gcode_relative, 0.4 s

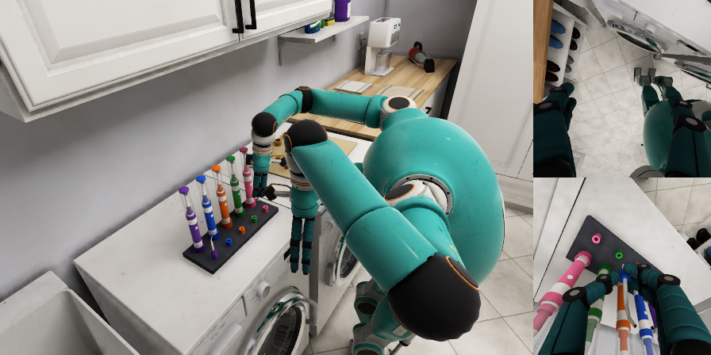R 457 3 153, 16 7 -98, -35 94 1, 4, tips 0 -11 145, 12 10 146, -12 12 147. L 246 312 277, 0 1 -100, 0 -100 -1, 126, tips 0 75 145, 12 -74 147, -12 -74 147. Base. Camera 161 804 772, 26 -79 -55, -96 -26 -7

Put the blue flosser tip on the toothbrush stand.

T1 G91 G1 X44.4 Y80.2 Z-25.4 A0.1 B0.2 C0.4 S0.0
T1 M100 (thumb) 0.0 2.7 -0.9
T1 M100 (index) 0.0 -1.0 -0.1
T1 M100 (middle) 0.0 -2.5 -0.2
